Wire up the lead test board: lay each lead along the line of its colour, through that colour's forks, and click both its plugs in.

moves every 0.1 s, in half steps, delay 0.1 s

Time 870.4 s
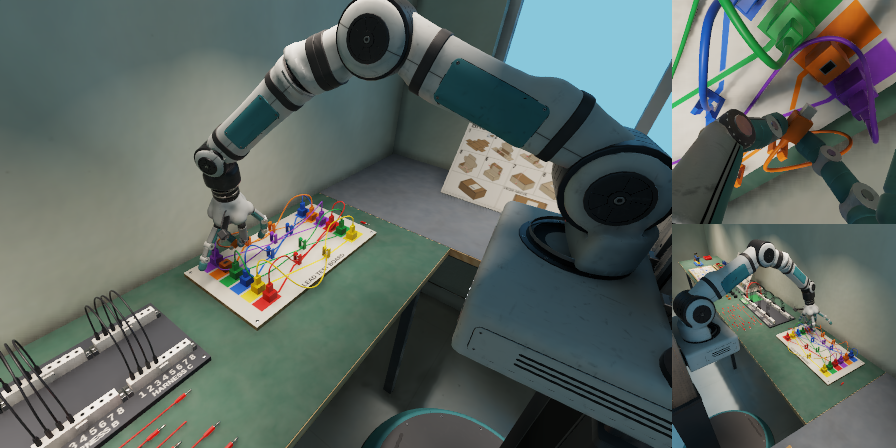C532 R443630427505598519433489574078t500491647i612464629m508516649r433592631l446483647e513506381

hold
hold
hold
R502514498
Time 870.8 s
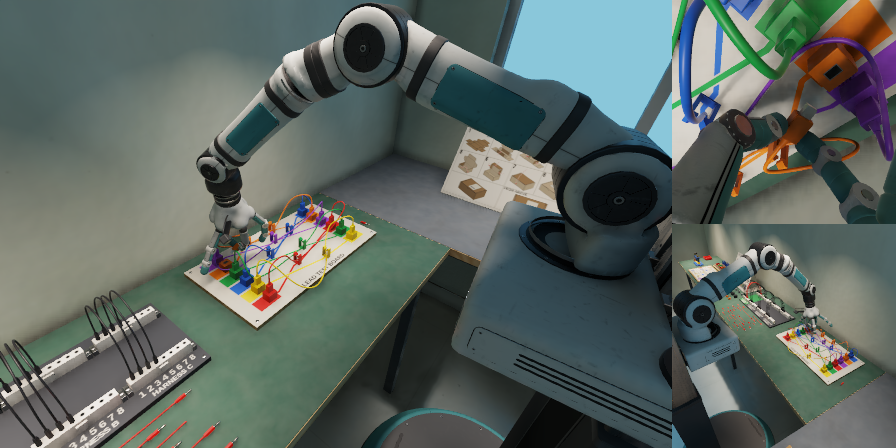C532 R443633427505598519433489574078t500491647i612464629m508516649r433592631l446483647e513508381

R500530496
R500530496
R500518498500500500500
R500510498
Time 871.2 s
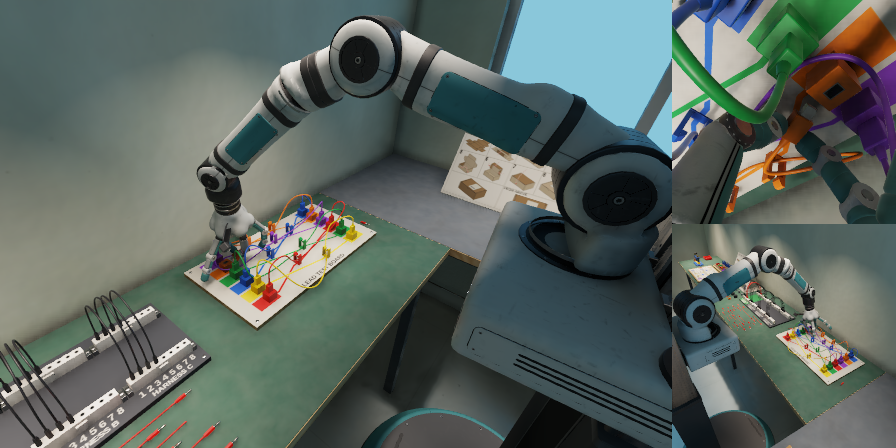C532 R443639427505598519433489574078t500491647i612464629m508516649r433592631l446483647e511512381

R498502496
R497498494
R497496492498500502500
R499490494489500505500
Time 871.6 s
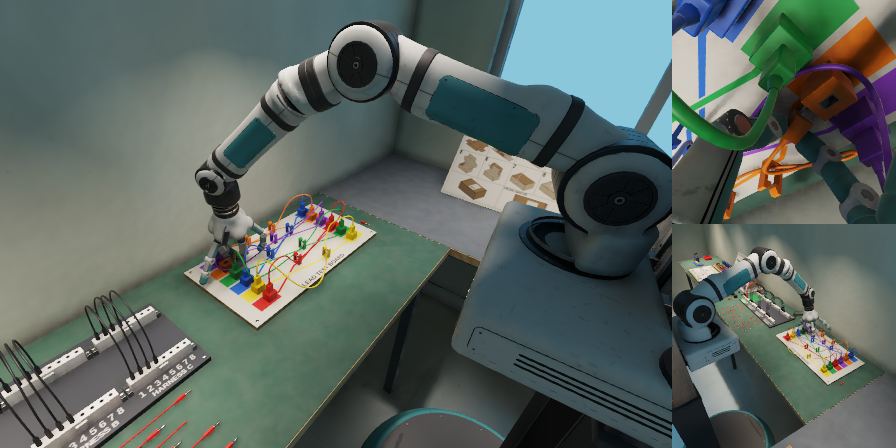C532 R442640426505598519433489574078t500491647i612464629m508516649r433592631l446483647e511513381

R500484496481500512500
R498482496476500516500
R498484496474500515500
R499486494474500515500
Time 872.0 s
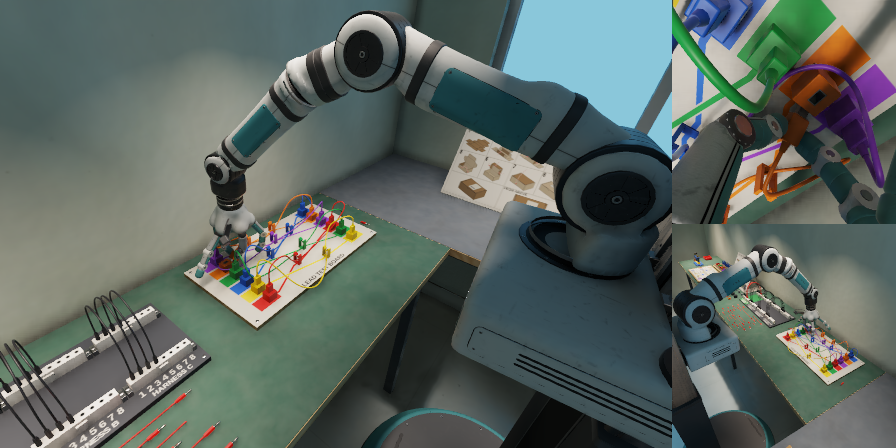C532 R441637424497600505434494575078t500491647i612464629m506517649r433592631l446483647e513510384

R499488494474500515500
R499492492474500515500
R497494492476500516500
R497496494485500510500
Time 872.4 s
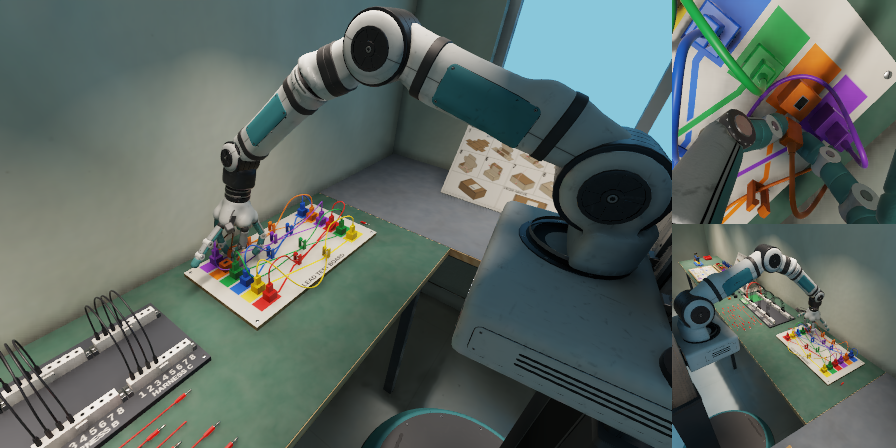C532 R440635422486598486434501575078t500491647i612464629m506517649r433592631l446483647e516509389

R499498494
hold
R500498498
hold
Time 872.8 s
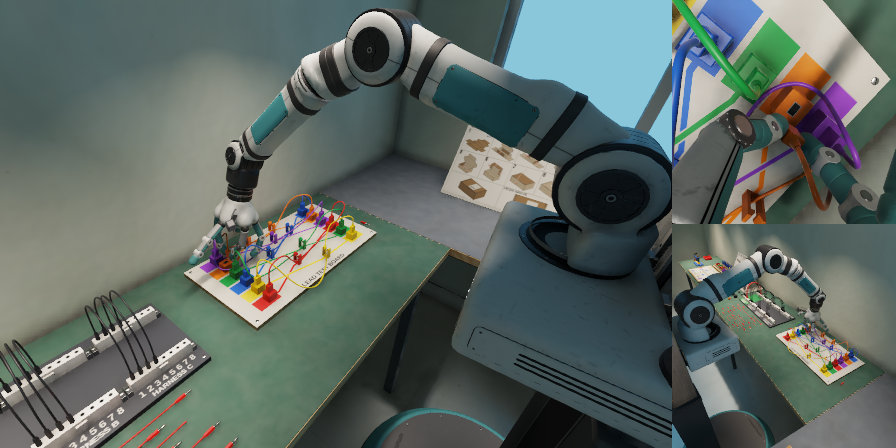C532 R439635421483597482434502575078t500491647i612464629m506517649r433592631l446483647e517510390

hold
R506478505500494500500
R509460509502484500500
R509464509502466502500
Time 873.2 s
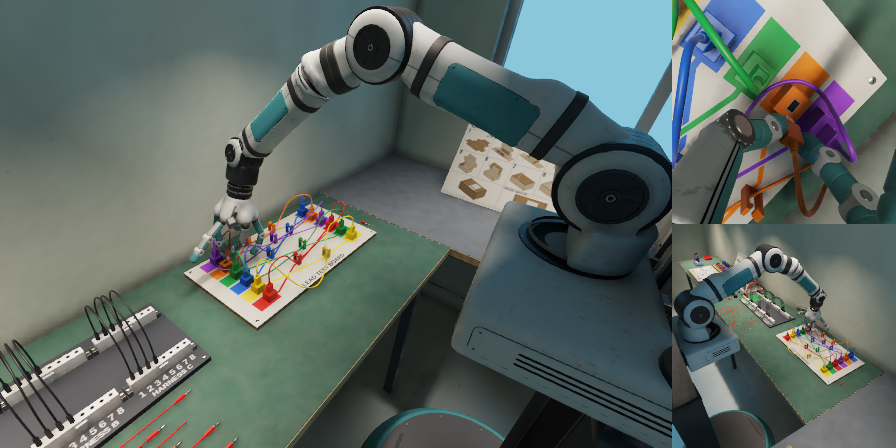C532 R439632422483597482432502573078t500491647i612464629m506517649r433592631l446483647e517509390

R506478505502450502500
R502486502502442500500
R500486500504438500500
R502484500504438500500
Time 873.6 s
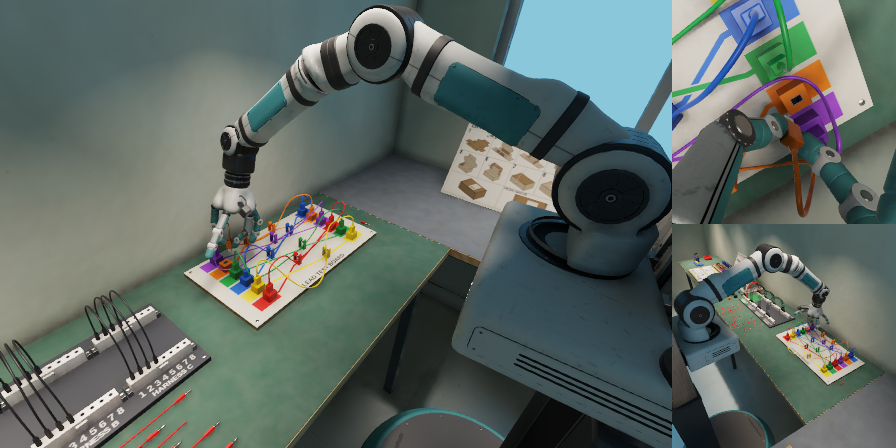C532 R440628422490597478409500542078t500491647i612464629m506517649r433592631l446483647e518509391

R502484500502440502500
R502484502502440502500
R502486500504440502500
R500488498502440502500
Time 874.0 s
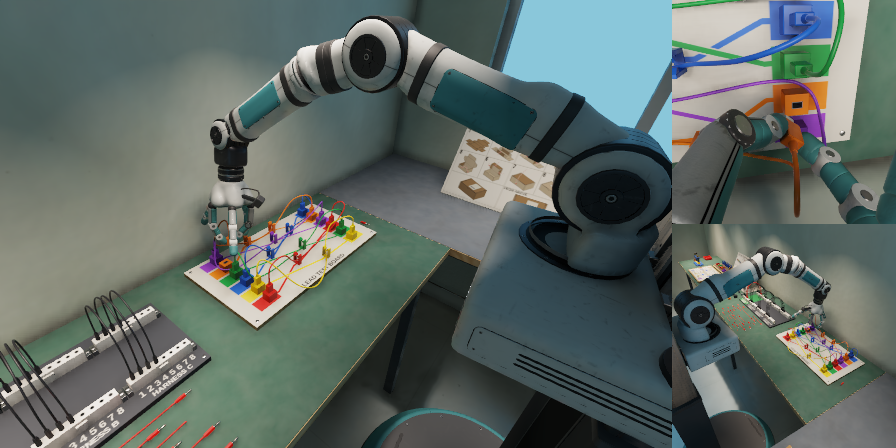C532 R440625423499597478400498497078t500491647i612464629m506517649r433592631l446483647e516512390

R496490496502440502500
R495494493502442502500
R495496491502444502500
R497496494500454502500
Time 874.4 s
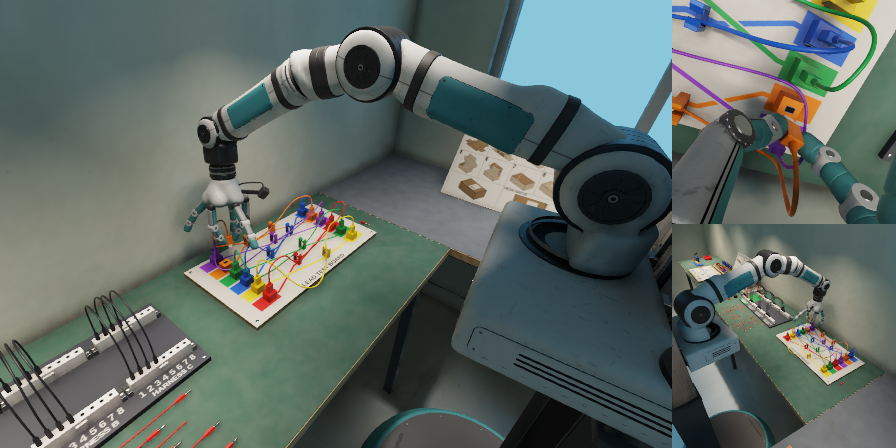C532 R439623421507598480412497453078t500491647i612464629m506517649r433592631l446483647e514515389

R496496496500466502500
R500500496500482502500
hold
hold
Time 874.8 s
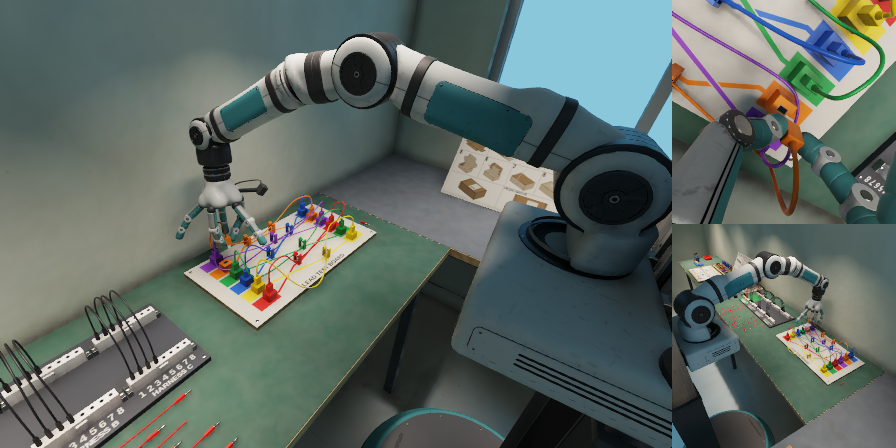C532 R438623420510598482424496436078t500491647i612464629m506517649r433592631l446483647e513517387

hold
R502502502502502502500
R500508502503502506500
R500516500505500509500
R502524498505500509500
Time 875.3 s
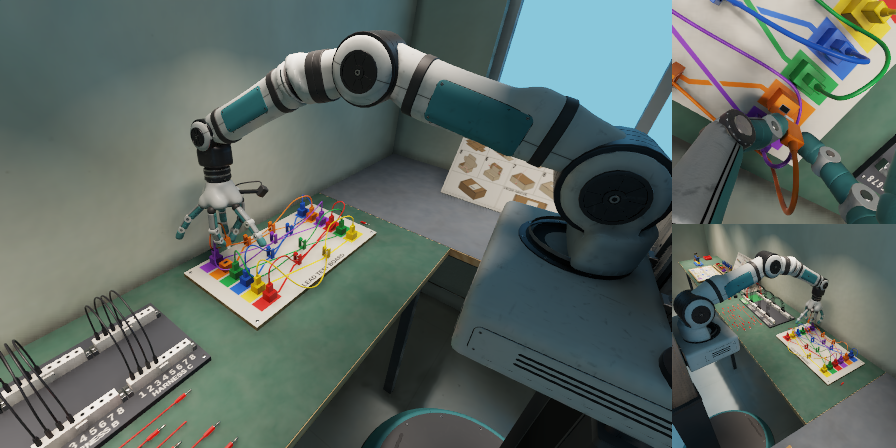C532 R438624421508598483423495436078t500491647i612464629m506517649r433592631l446483647e513516387

R500526496505500509500
R498524496
R496518496502500502500
R496514496
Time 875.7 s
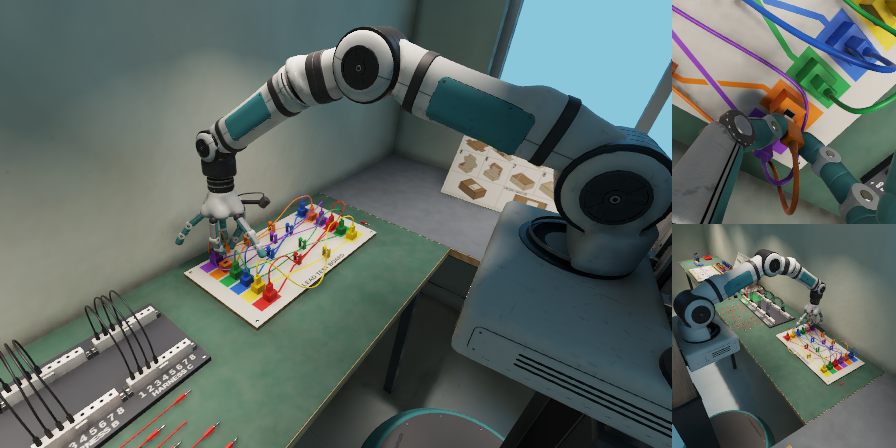C532 R437630420503599487424493436078t500491647i612464629m506517649r433592631l446483647e513516387

R496508496
R500504496
R502500498
hold
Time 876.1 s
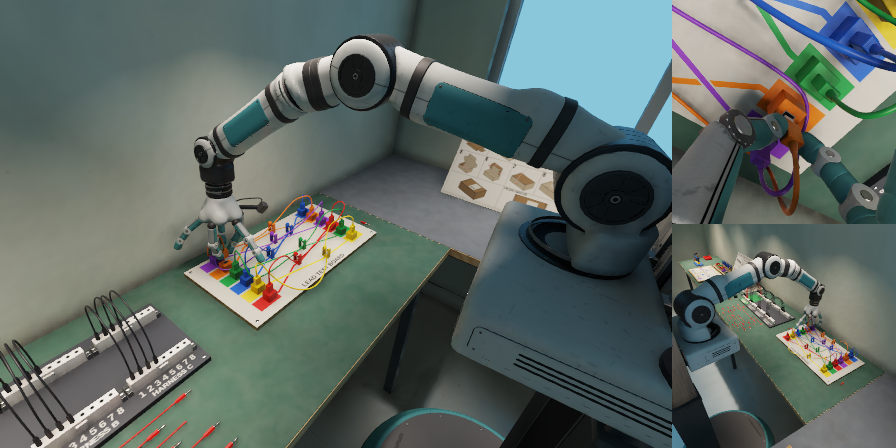C532 R436633419503599487424494436078t500491647i612463629m506517649r433592631l446483647e512518386

hold
R500500498
R500502498
hold
R502502500
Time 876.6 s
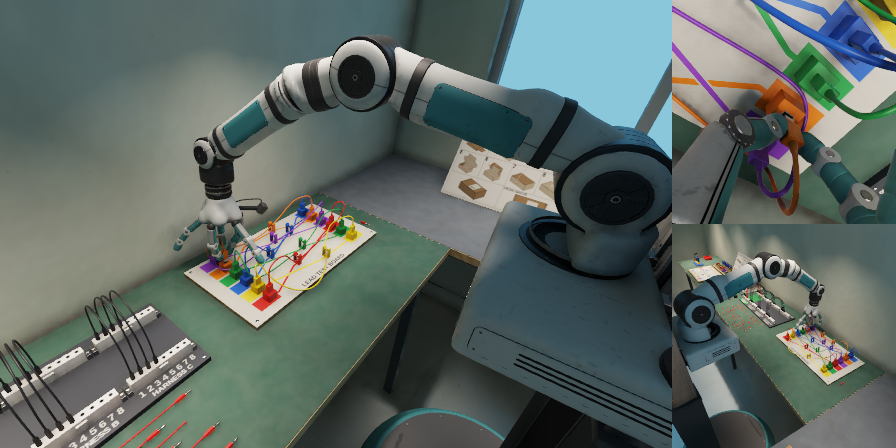C532 R436633419503599487424494436078t500491647i612463629m506517649r433592631l446483647e512518386

R502504500
R502504500
hold
hold
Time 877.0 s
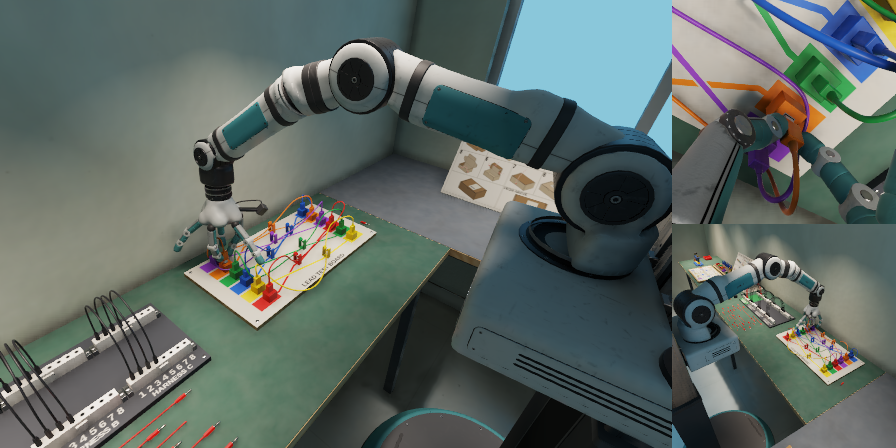C532 R436634419503599487424494436078t500491647i612463629m506517649r433592631l446483647e512519386

hold
hold
R504500498
hold
hold
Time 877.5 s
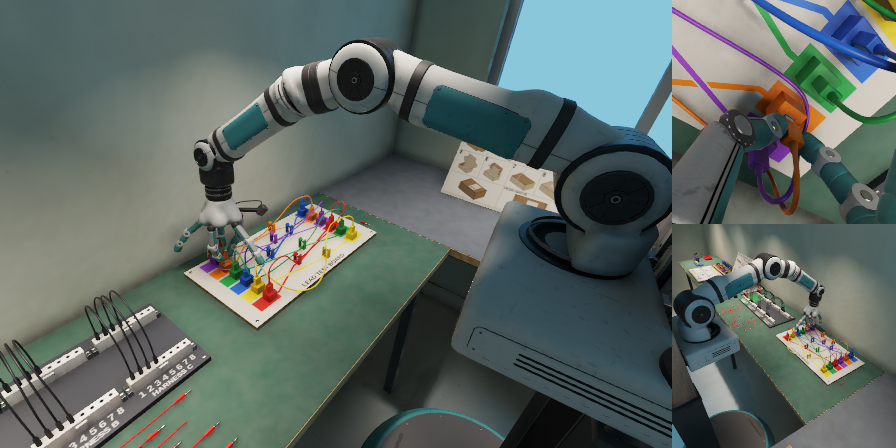C532 R436634419503599487424494436078t500491647i612463629m506517649r433592631l446483647e512519386

R502502500
R502504500
hold
hold
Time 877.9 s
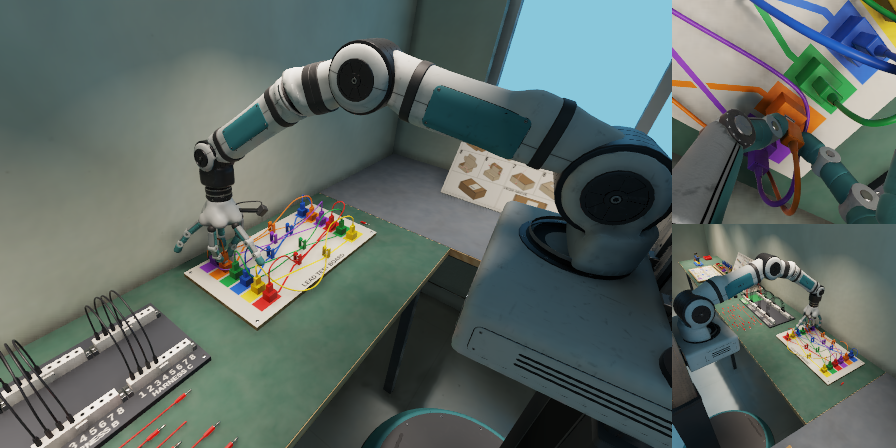C532 R436635419503599487424493436078t500491647i612463629m506517649r433592631l446483647e512519386

R504502498
R504506498
R504508498
R504508498
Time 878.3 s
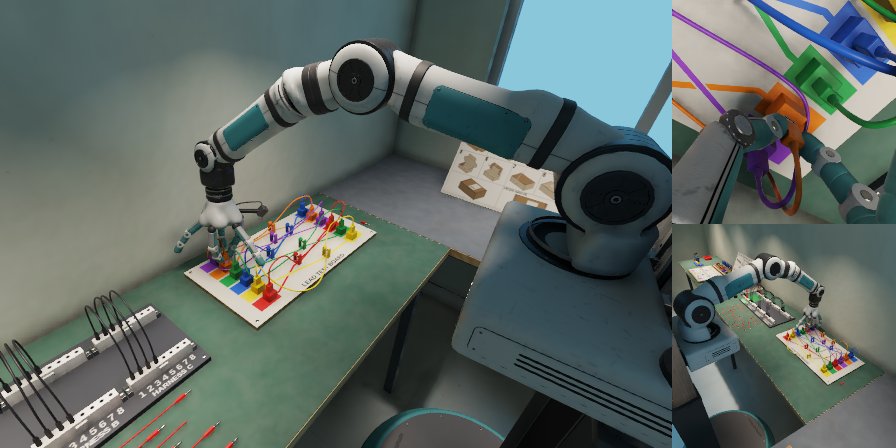C532 R436635419502599487424493436078t500491646i612463629m506517649r433592631l446483647e512519386

hold
hold
R504508498
hold
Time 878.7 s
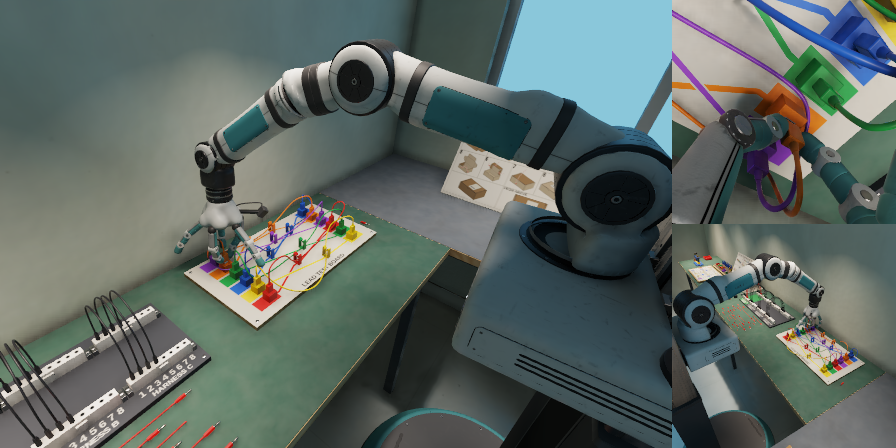C532 R436635419502599487424493436078t500492646i612463629m506517649r433592631l446483647e512520386

R504510498
hold
hold
hold
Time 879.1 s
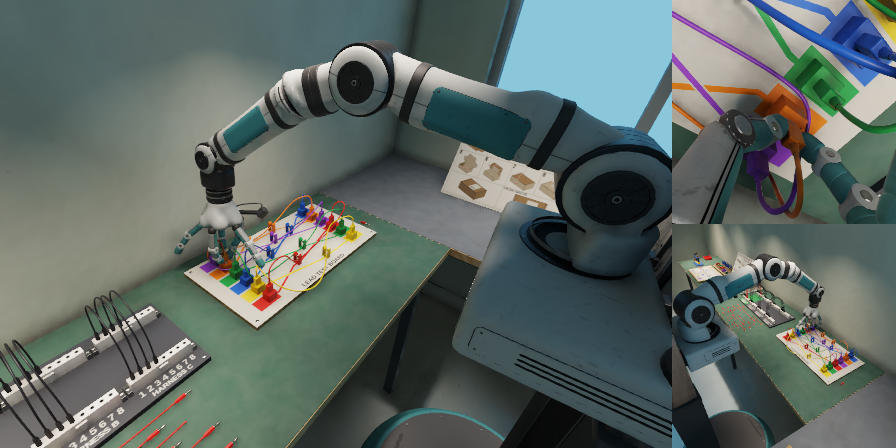C532 R436636419502599487424493436078t500492646i612463629m506517649r433592631l446483647e512520386

R506510499
R506512499
hold
R504510498
hold
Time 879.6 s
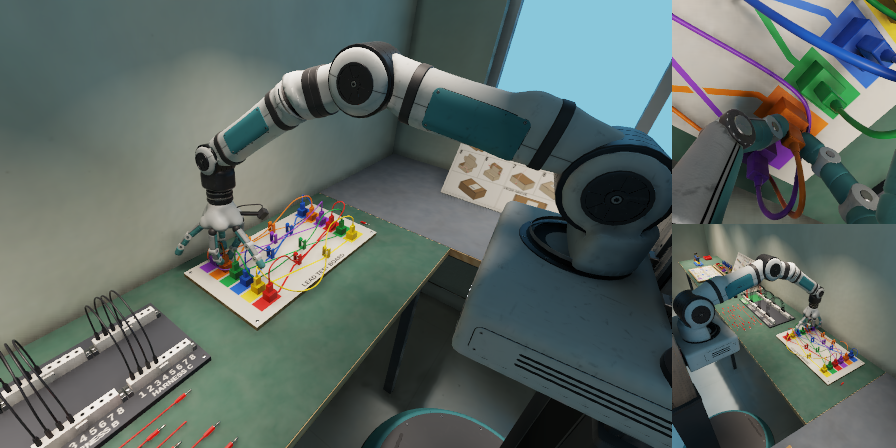C532 R436637419502599487424493436078t500492646i612463629m506517649r433592631l446483647e511520386

hold
R504504498
R504500498
R504496498
R502494500
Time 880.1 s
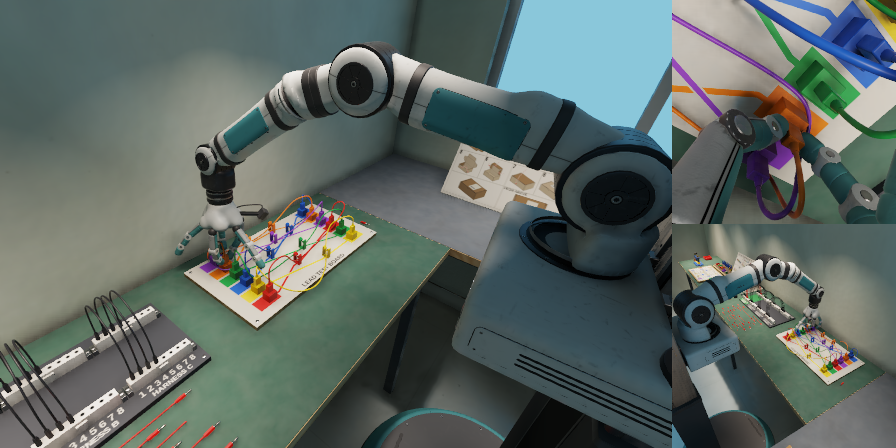C532 R436637419502599487424493436078t500492646i612463629m506517649r433592631l446483647e511520386

hold
hold
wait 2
Rt500490499m504506500
hold
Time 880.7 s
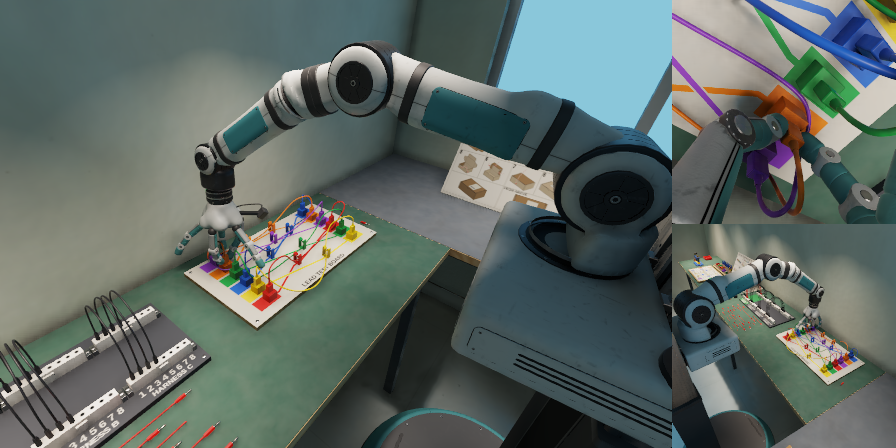C532 R436636419503599487424494436078t500491647i612463629m506517649r433592631l446483647e511520386

Rt500490499m504506500
Rt500489499m505505500
Rt500487501m507504499
Rm507503499
